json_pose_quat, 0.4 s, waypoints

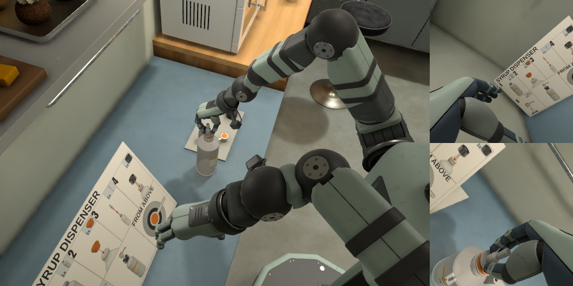R 483 -355 214, -4 2 -100, 98 -22 -4, 14, tips 11 21 105, 20 47 105, 5 48 105, -8 36 47. L 502 72 438, 0 0 -100, -100 0 0, 81, tips 13 10 103, 18 -89 104, 3 -89 105, -11 -90 102. Base. Camera 494 299 989, -4 -61 -79, -100 -3 7
{"right": {"position": [0.483, -0.355, 0.214], "rotation": [0.020, -0.780, -0.626, 0.008], "gripper": 0.014, "thumb": [0.011, 0.021, 0.105], "index": [0.020, 0.047, 0.105], "middle": [0.005, 0.048, 0.105], "ring": [-0.008, 0.036, 0.047]}, "left": {"position": [0.502, 0.072, 0.438], "rotation": [0.000, 0.707, -0.707, -0.001], "gripper": 0.081, "thumb": [0.013, 0.010, 0.103], "index": [0.018, -0.089, 0.104], "middle": [0.003, -0.089, 0.105], "ring": [-0.011, -0.090, 0.102]}, "base": [0.000, 0.000, 0.000]}

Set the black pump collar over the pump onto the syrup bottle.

{"right": {"position": [0.473, -0.407, 0.234], "rotation": [0.037, -0.743, -0.668, 0.027], "gripper": 0.044, "thumb": [0.012, 0.009, 0.105], "index": [0.020, 0.067, 0.106], "middle": [0.005, 0.067, 0.105], "ring": [-0.008, 0.034, 0.053]}, "left": {"rotation": [0.001, 0.707, -0.707, -0.001]}}
